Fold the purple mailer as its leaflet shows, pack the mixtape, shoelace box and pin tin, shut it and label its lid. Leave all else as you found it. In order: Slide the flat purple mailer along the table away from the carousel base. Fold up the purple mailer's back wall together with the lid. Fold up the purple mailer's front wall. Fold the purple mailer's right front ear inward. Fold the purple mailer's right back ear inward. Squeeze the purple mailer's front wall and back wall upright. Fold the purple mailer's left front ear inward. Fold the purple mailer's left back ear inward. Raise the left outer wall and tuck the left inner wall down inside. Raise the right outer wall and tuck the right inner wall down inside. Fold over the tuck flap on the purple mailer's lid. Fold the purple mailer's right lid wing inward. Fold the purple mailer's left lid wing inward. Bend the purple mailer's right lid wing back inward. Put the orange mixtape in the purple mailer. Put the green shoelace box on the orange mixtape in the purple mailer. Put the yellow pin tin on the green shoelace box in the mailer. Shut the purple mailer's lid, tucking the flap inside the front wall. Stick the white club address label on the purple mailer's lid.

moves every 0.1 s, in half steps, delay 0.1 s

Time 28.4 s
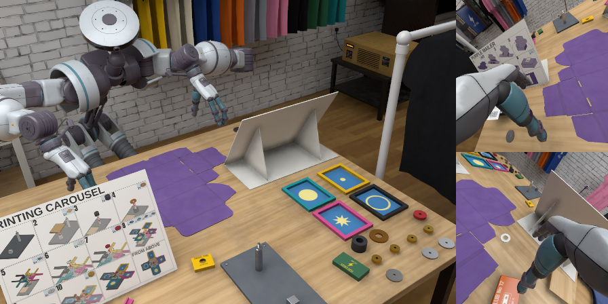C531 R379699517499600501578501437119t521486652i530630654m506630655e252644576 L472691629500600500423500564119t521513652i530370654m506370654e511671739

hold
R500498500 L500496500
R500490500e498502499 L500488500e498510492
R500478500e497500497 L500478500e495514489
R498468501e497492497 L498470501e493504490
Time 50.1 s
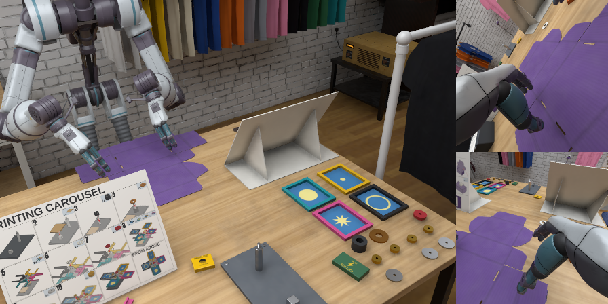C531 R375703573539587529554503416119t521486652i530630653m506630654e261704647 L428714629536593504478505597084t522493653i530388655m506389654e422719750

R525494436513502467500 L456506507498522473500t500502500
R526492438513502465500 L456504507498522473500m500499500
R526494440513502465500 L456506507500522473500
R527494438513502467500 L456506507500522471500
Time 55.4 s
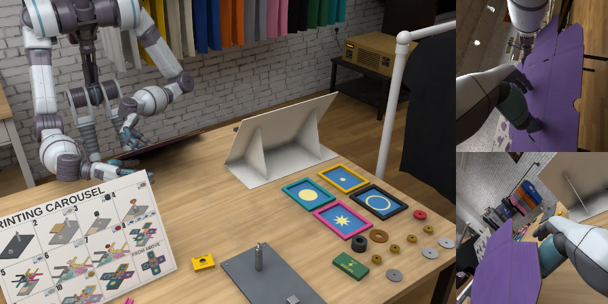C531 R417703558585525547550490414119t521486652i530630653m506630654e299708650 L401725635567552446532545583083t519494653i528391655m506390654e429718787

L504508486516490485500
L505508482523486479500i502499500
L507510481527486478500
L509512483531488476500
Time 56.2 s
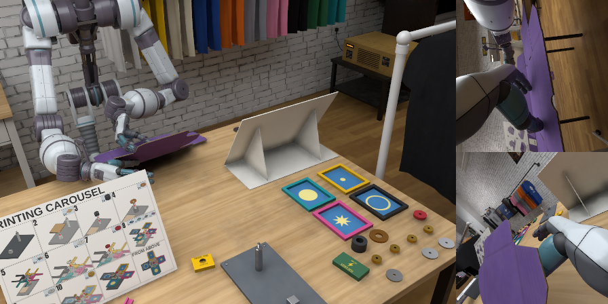C531 R417703557585525547550490414119t520487652i530630653m506630654e300708650 L402724632585543470530508595083t521495653i525391654m506392654e422721768

L508514493517496495500
hold
Rt503499500 L508514498508498500500i505499501
hold
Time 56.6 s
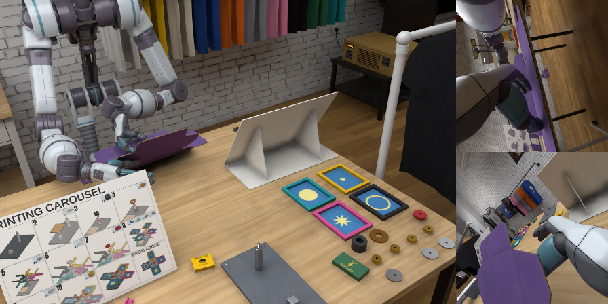C531 R417703557585525547550490414119t520486652i530630653m506630654e300708650 L402724632586542472529503596084t521494653i525391654m506389654e422722766

hold
L508514498
R497496505501500502500 L508512498
R485480527500500506500
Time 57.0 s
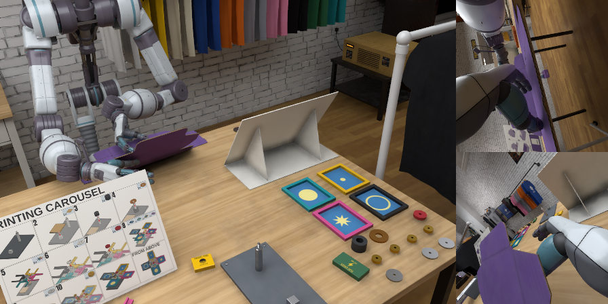C531 R417703558585525547551490414119t522486652i530630653m506630654e299708650 L402724632586542472530503595084t521494653i525391654m506389654e422722766

R471470550497500509500
R464474561495500510500
R462490563497500509500
R466510562497500509500
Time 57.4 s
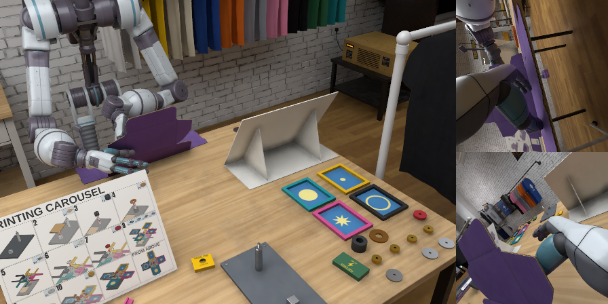C531 R410698570583533546551491414119t523488653i530630653m506630654e287713657 L402723632586542472530503595084t521494653i525391654m506389654e422722766

R468528560495498512500t500496499
R470542555493498512500t499496499
R473546550489498514500
R479542548486496515500t497495498
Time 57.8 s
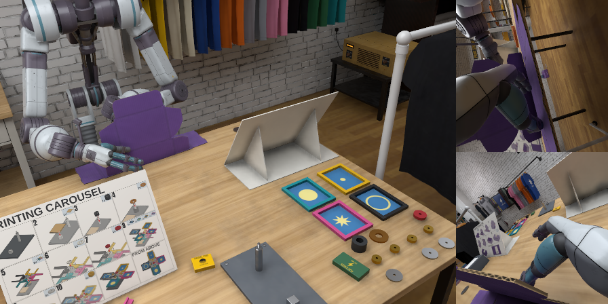C531 R403706582579543543551491415119t526487652i530630653m506630654e275717665 L402723632586542472530503595084t521494653i525391654m506389654e422722766

R483534542483492513500
R491524532481492508500t492499499 L508512498
R497514518484492501500t491501500
R502506506489494499500t490502500
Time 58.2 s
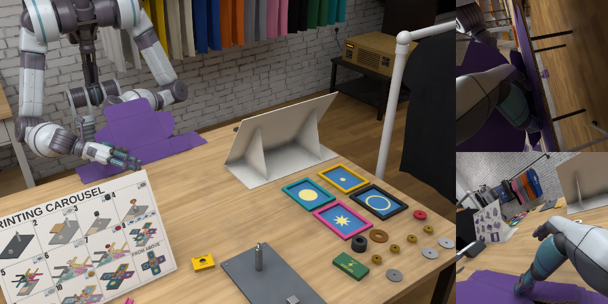C531 R400710590574552542556485419119t528484651i530630653m506630654e269718668 L402723632586542472530503595084t521494653i525390654m506389654e422722766

R502508499t489501499 L506512498
Rt487501499
Rt486501499
hold
Rt485501498
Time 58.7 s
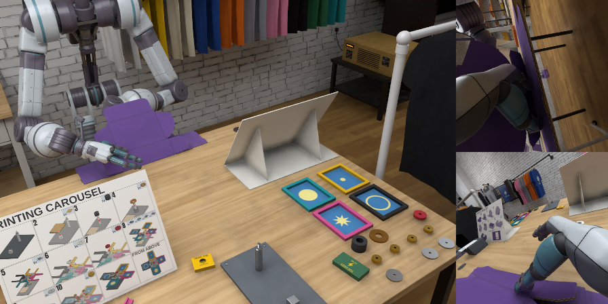C531 R399710591574553542557485419119t527485652i530630653m506630654e269718667 L402723632586542472529503596084t521494653i525390654m506389654e422722766

Rt484501498
R504508493498500499500t484502498
R507506481502502499500t487502499
R511504467504504499500t488503499
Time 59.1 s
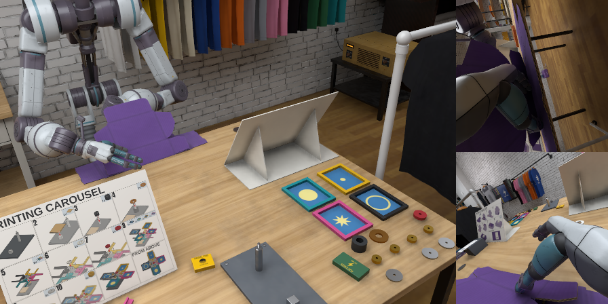C531 R400710591574553543557487419119t525484651i530630653m506630654e269718667 L402723632586542472529503596084t521494653i525389654m506389654e422722766

R520498448508506498500t483506499
R525498436510506497500t490511503i500498501m500497500 L505514496
R526502440t494507503i500494501m500494500
R523512451497500497500t494507503i500491501m500491500
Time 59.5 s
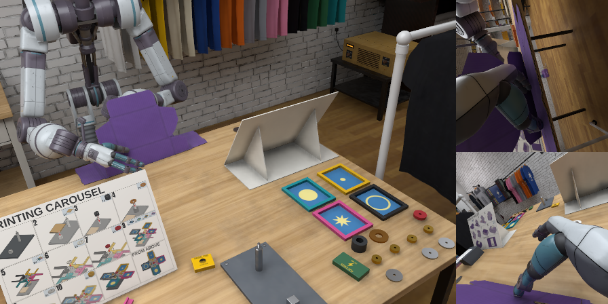C531 R404708580576548544553495415119t530480650i530627654m506627654e277715660 L402723632586542473529503596085t521494653i525388654m506389654e421722766

R522516462494500495500i500494500m500494500
R521518471i500496500m500494500
R517510474496502495500t497507502m500498500
R512506478t499515504i500492502m500495501
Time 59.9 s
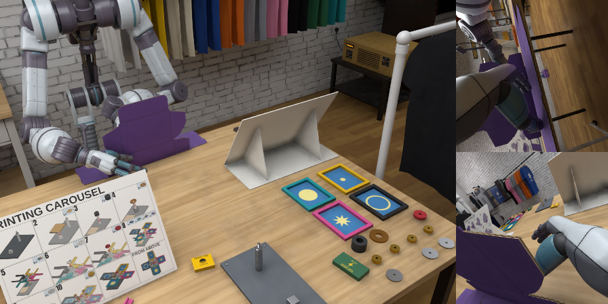C531 R408710574577547544553493415112t522487652i530620655m506620654e282714657 L402724631586542472529503596085t521494653i525388654m506389654e421722766

Rt500525505i500485502m500492501
R505502494t500528504i500482501m500490500
R501504498t501521502i500487500
Rt500512499 L506512500
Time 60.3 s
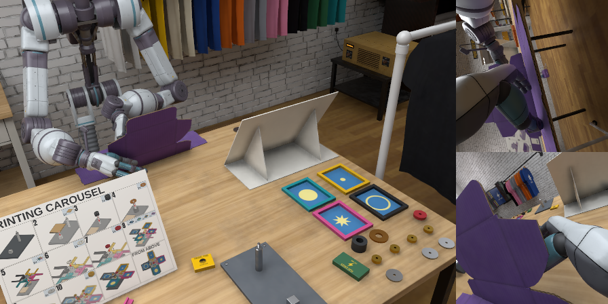C531 R409710572577547543552492415069t522517657i530601656m506610655e283713657 L402724631586542472529503596085t521494653i525388654m506389654e422722766

Rt500481496i500517498m500508500
Rt500481497m500509500
R501504498t500476496
Rt500485497
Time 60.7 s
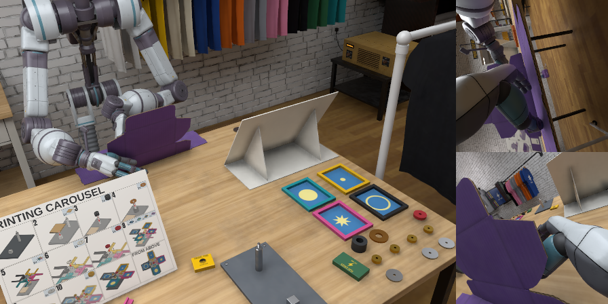C531 R409711572577547543552492415093t522503655i530616655m506617655e283713657 L402723631586542472529503596085t521494653i525388654m506389654e422722766

Rt499489497
R499504498
Rt500498499
Rt500500499
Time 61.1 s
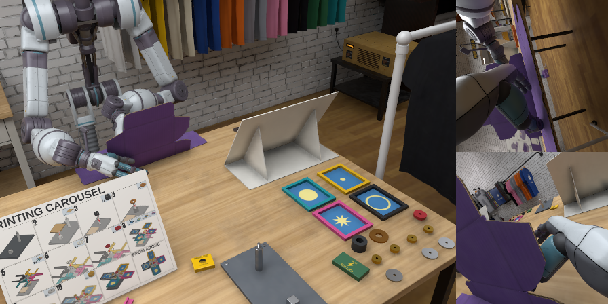C531 R409711572577547543552492415107t521491652i530618654m506618654e283713657 L402723631586542472529503596085t521494653i525388654m506389654e422722766

Rt500503500i500498500m500499500
R473502481t500509501i500495500m500496500 L506500498
R437502456t500513502i500492500m500492500 L508480498t500499500i505505501m500503500
R410502443t500514501i500490500m500490500 L511470495509502503500t500492501i503510501m500506500
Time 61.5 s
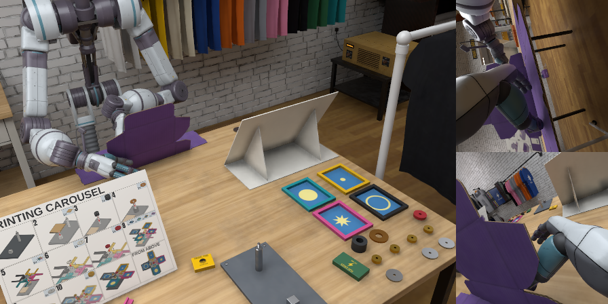C531 R403711568577547543552492415094t521500652i530613654m506614654e279712655 L403722632586543473529501596084t521494653i529389654m506390654e422722765

R403500447t500513501i500489500m500489500 L514470492514510513500t501482500i501514500m500509500
R406502471498498499500t500512500i500489500m500489500 L519482494516516520500t502473498i500518499m500510499e547476488
R412500499493498498500t500511500i500494500m500495500 L523490493518518524500t500504500i500499500m500501500
R425498535484498494500t500503500i500495500m500495500e444522550 L523494493518520526500t499509500i500495500m499500500
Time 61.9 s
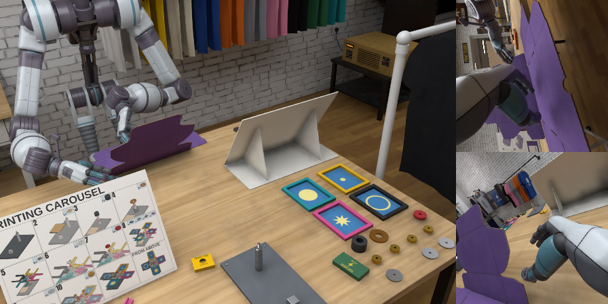C531 R383711561577547542553489416065t521515653i530600654m506601655e268711655 L406718630577556470539495592051t522474653i530406654m506400654e430717762

R434496567474498491500t500503500m500496500e442534580 L524494491519520528500t499509500i500496500m500501500
R441498590468496491500m500499500e441538597 L524496491521522527500t500502500i500498500m500500501
R443496598467496489500t500499500m500499500 L524494489521522527500t500501500
R446498599467496489500t500501500m500499500 L526496488519520528500m500499500
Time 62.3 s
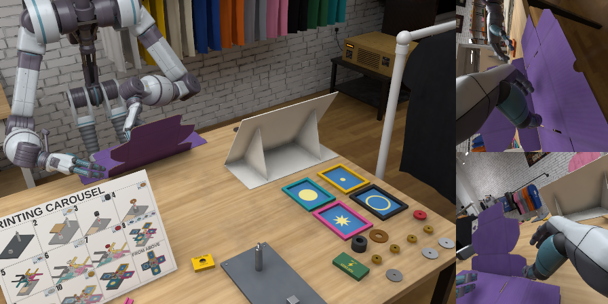C531 R369710578580551532552467421061t521517653i530598654m506599655e255718674 L410717627560573468555491583066t521485653i530399655m506398655e442710759

R448496599467494489500t500506500i500496500m500497500 L526496488519520528500
R448496599467494489500t500501500i501500500m500499500 L526496488519520528500
R446498599469494488500i500501500 L525496486519520528500
R450500598469494488500t500498500i500501500 L528498488521520527500
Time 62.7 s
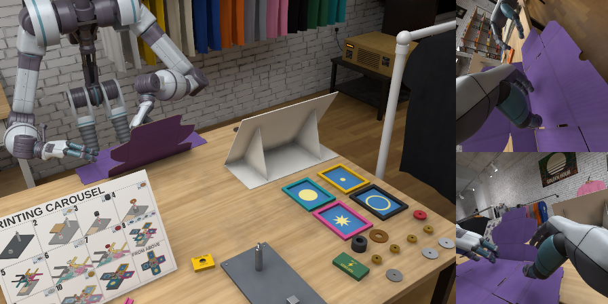C531 R358709598583551521551445434058t521519653i530597654m506597655e246722698 L414717625540587471569492572067t521486653i530398655m506398654e452702756

R457502600469494486500e495512616 L527498486521522527500
R474512602469494488500e512512617 L525502486521522527500
R496522606470494490500e521510615 L524506489519520528500
R513528607472494490500e500496600 L518516490513514521500
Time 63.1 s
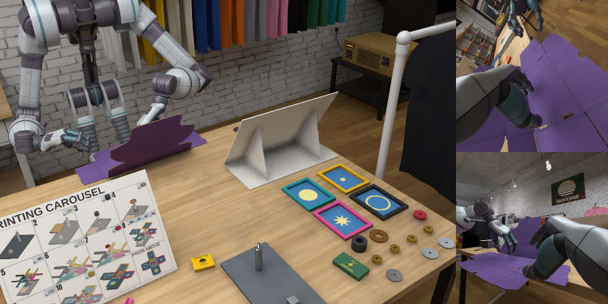C531 R351710617586549513548429448058t521518653i530597654m506597655e245724717 L418717623521595479579496561067t521486653i530398655m506398654e457697751

R519532607472494490500e482486587 L511530495
R529536598476494490500e476484568 L503532497502500501500
R542542586481496493500e476486547 L498532501
R560546568488498495500e485490521 L500524500
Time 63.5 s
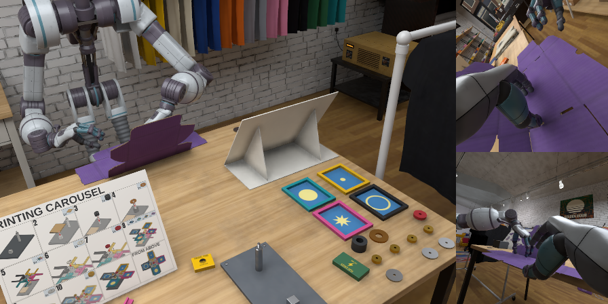C531 R357716638589545506544417465058t521518653i530597654m506597655e244722737 L419722622513598482582499557066t521486653i529399654m506398654e457696749

R576552553e494498500
R559540531e502502493
R526518511e503502495 Li502498501
Re501500496 Li502497501
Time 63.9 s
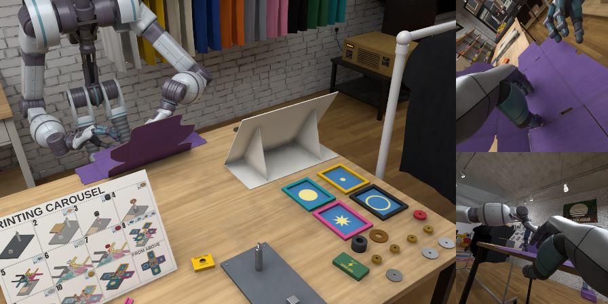C531 R369725648590544505543415468058t521518653i530597654m506597655e242721739 L419722622511598481582502557066t521486653i529400654m506398654e457697750

hold
hold
Li502496501
hold
R501498498 Li502495501
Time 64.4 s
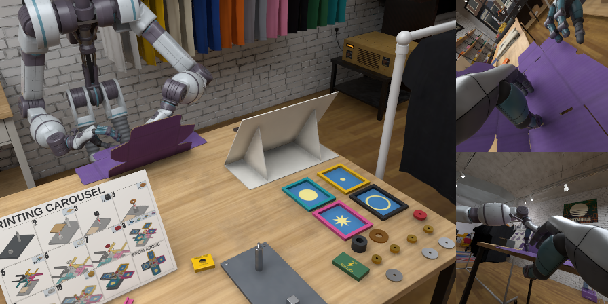C531 R369725648590544505543416468058t521518653i530597654m506597655e242721739 L419722622511598481582502557066t521486653i529400654m506398654e457697750

hold
hold
R526496476500498500500 L500526500503500497500
R550488458500496500500 L502528499501500498500i502495501
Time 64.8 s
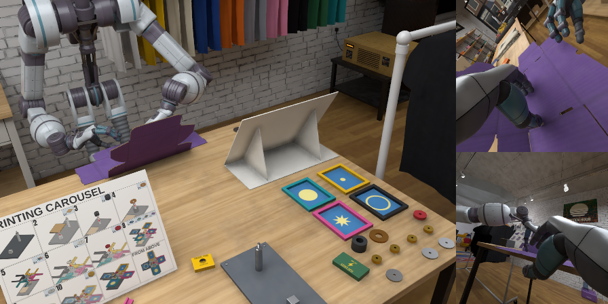C531 R369724648590544505543416468058t521518653i530597654m506597655e242721739 L419722622511598481582502557066t521486653i529400655m506398654e457697751

R553472455500496500500 L502528499501500498500i503494501
R540460465501498502500
R527442471 Li502494500
R522434468500500500500 Li502494500
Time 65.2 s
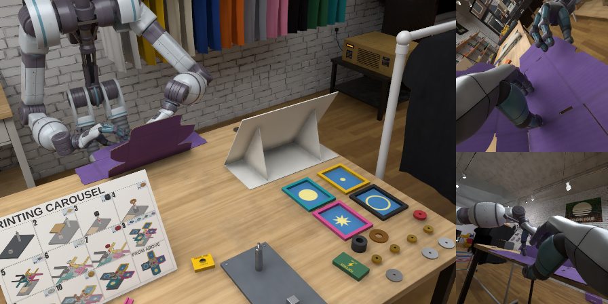C531 R379718640589544508544416469061t522516653i530597654m506597655e247724726 L420722622508597479582505557067t521486653i530399655m506398654e456697752

R527436457t498505500
R536448446t498507500 Li502493501
R540464438t497508500
R541482434t497509500 Lt500499500
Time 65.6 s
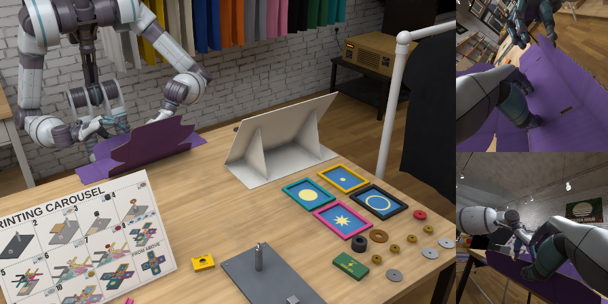C531 R386705630589545508545416469063t523514653i530597654m506597655e249725709 L420722622509597479582505557067t521486653i530399654m506398654e456697752

R537498441t497509500
R531508451t496510499
R521512465t495509499
R512510478 Li503493501
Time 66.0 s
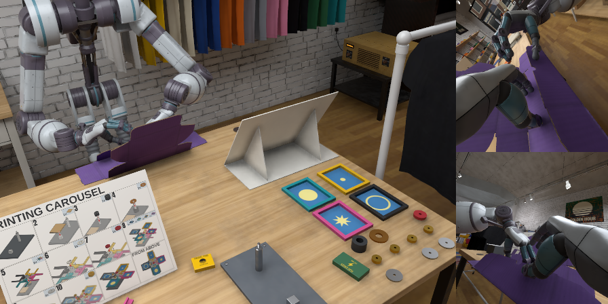C531 R392705621589544508545416469055t523522653i530597654m506597655e256726700 L420722622509597479582505557066t521486653i530399655m506398654e456697752

Rt495503499
Rt496500499
Rt496499500 Li503492500
Rt496497500
R500504494t496496500
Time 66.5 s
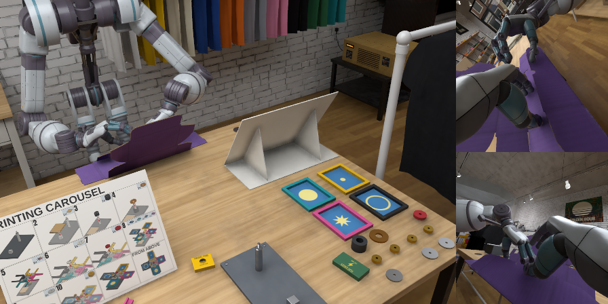C531 R392706620589544508544416469053t522524653i530597654m506597655e257726700 L420722622509597479582505557066t521485653i530398654m506398654e456697752

Lt500501500
R499504496t495495500
R496502501t495494500 Li502493501
R487498514t495493500
R477494528t497493500e467496522
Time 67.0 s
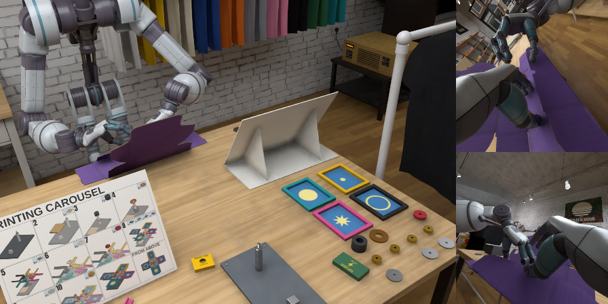C531 R391705621589544508544416469056t519521653i530597654m506597655e256726702 L420722622509597479582505557067t521486653i530399654m506398654e456697752

R462498540 Li502492501
R452502548t499496501
R444510550502500499500t500497501 Lt501501500
R440514545507500502500t501500500
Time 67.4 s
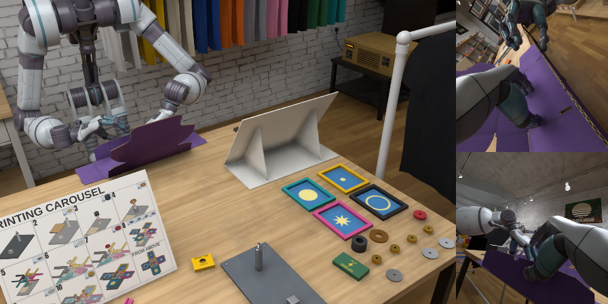C531 R382705632589544507544416469062t518515653i530597654m506597655e246724712 L420722622508597479582505557067t521486653i530399655m506398654e456697752

R434512536518500505500t503503500
R432504531528502509500
R435504521533502511500t502503500 Lt500501500i502492500
R441508513533502511500e412452499
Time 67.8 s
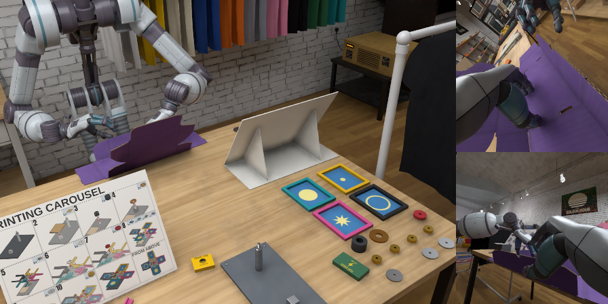C531 R367706639587548514549426454059t521518653i530597654m506597655e229717719 L420722622509597479582505557067t522486653i530399655m506398654e456697752

R449516503533504511500 Li502491500
R457522494533504513500
R461528489535504513500
R463526486535502513500
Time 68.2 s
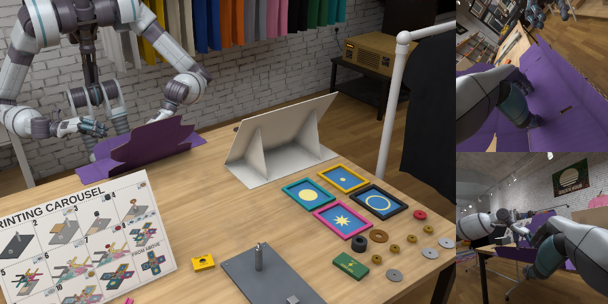C531 R357710640583551524553444436058t521519653i530597654m506597655e214707715 L420722622509597479582505557067t521486653i530398654m506398654e456697752

R462528484535502513500
R464530484533504513500
R472536481528504510500
R482538480521502508500
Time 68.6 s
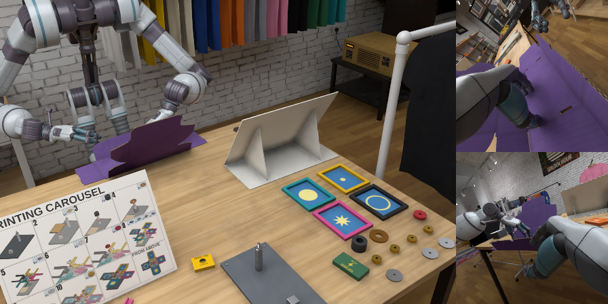C531 R349716637579551535555466424058t521519653i530597654m506597655e205699709 L420722622509597479582505557067t521486653i530398654m506398654e456697752

R494526485512500505500
R500512492
hold
hold
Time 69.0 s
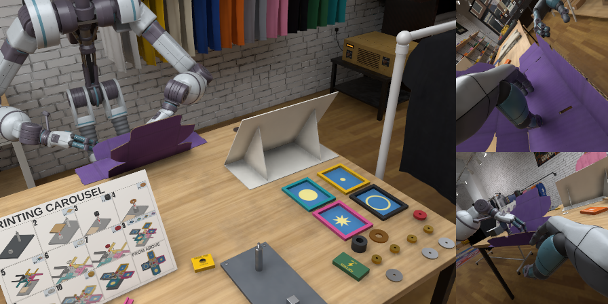C531 R348720636578550538556471422058t521519653i530597654m506597655e204699707 L420722622509597479582505557067t521486653i530398654m506398654e456697752

R508498479505504503500 L498528499503500497500
R515498460507506504500 L498530501
R523498445505502503500 L499530498503500497500
R529500443502500501500 Lt501500500
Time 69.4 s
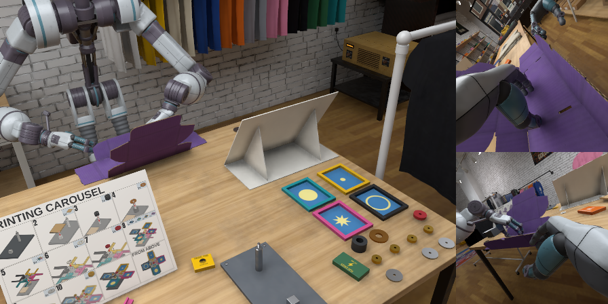C531 R351719630578550538555475420058t521519653i530597654m506597655e206699700 L420722622508597479582506557068t521486653i530397655m506398654e456697752

R534496444 L499530498
R539492449500498500500 Li502494500
R549490461500488500500 Lt501499501i502495501
R557490473500478500500t500502500i500499500m500498500
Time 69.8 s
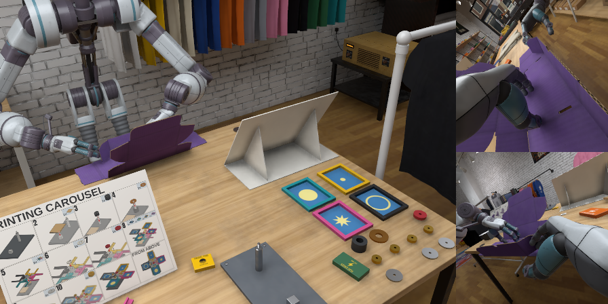C531 R359717620576550541558475422057t521519653i530595654m506597654e214703688 L420722622508597479582506557068t521486653i530396655m506398654e456697752

R558492485501476502500t500505500i500497500m500494500 Lt502499501
R557496496501480502500t500508500i500494500m500491500 Li502495500
R551498504500488500500t500510500i500491500m500490500
R544498508t500511500i500490501m500489500 Li501496500
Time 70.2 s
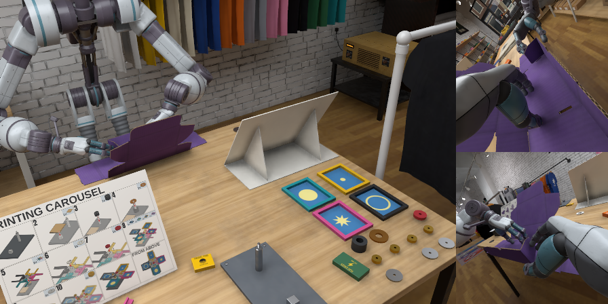C531 R370716620569550552569475432042t521526653i529588654m506588655e225706677 L420722622508597479582505557068t521486654i530397655m506398654e456697752

R533498507t500510500i500490501m500489500 Lt502499500
R524498505500502500500t501498500i500490500m500493500
R515502508500504500500t502508498i500496498m500500499 Li501497501
R509504510500506500500t502519495i500494497m500499498
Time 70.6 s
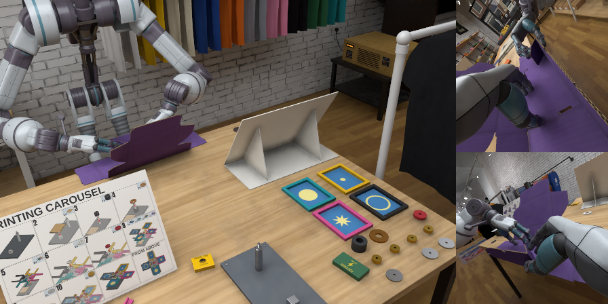C531 R376715622570550551568475431028t521530653i529577654m506579654e228707676 L420722622508597479582505557068t521486653i530397655m506398654e456697752

R505506509500506500500t502528492i500492496m500496497
R503504510500504500500t502522493i500491496 Li501497500
R502502508500504500500t502517495i500488496m500493498 Lt503498500i501498500
R502502506t502511497i500489497
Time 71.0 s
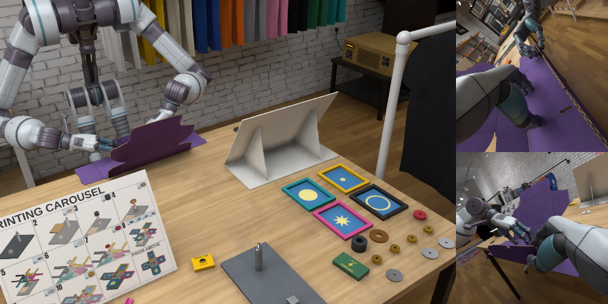C531 R376716624572550548565475429007t521547649i529573651m506574651e226707679 L419722622508597479582505557068t521487653i530397655m506398654e456697752

R504502505i500489497m500496500
R504504505t503513496i500488497m500497500
R504504507t503514496m500497500 Lt503497500i501498500
R504506507
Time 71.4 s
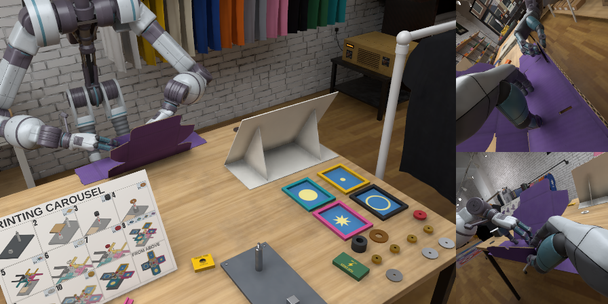C531 R375716626572550548565475428004t520546650i530570652m506569651e225707680 L419722622508597479582505557069t521487653i530398655m506398654e456697752

R506506505t503513496i500491497
R507506504t503510497i500493498m500500501 Lt503496500i501499501
Rt503507498i500495499 Lt504496500
Rt502505499i500496499m500501501
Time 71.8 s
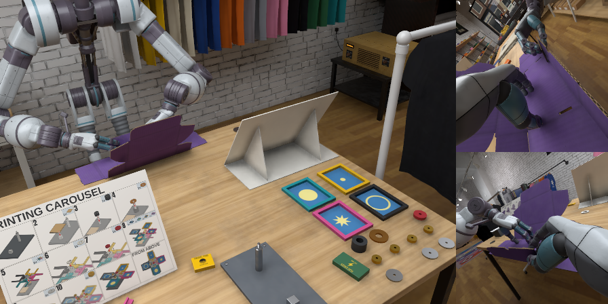C531 R375716626572550548565475428003t520546650i530570652m506569651e225707680 L419722622508597479582505557069t521487653i530398654m506398654e456697752

Rt502503500i500498500m500502501
Rt501502500i500499500 Lt504495500
R506504498t500502499m500499500
R501504496t499501499i500500499m500499499
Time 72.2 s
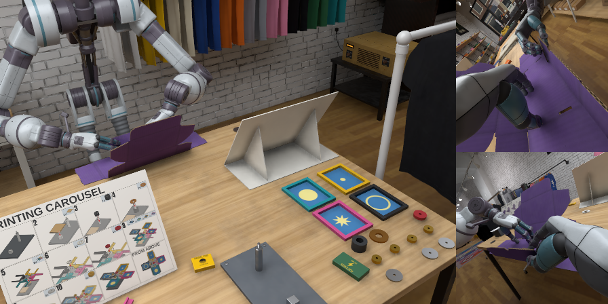C531 R375716627572550548565475428006t521544652i530570653m506570653e225707680 L420722622508597479582506557068t521486653i530397655m506398654e456697752

R493504492t500501499i500501500m500500499 Li501500500
R488504489t500500499i500501500
R491502490i500501500m500502500 Lt504496501i501501500
Rt500498500i500503500m500504501
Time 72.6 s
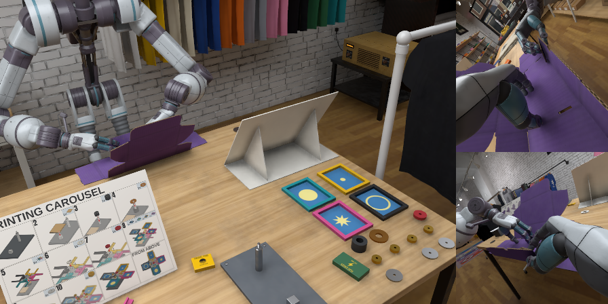C531 R374716626572550548565475428008t521543651i530572653m506570652e224707681 L420722622508597479582505557068t521486653i530397654m506398654e456697752

Rt500492501i500509501m500510502 Li501502501
Rt500486502i500515501m500514502
Rt501482502i499520501m500515502 Lt504495500
Rt501486501i499522500m500514501
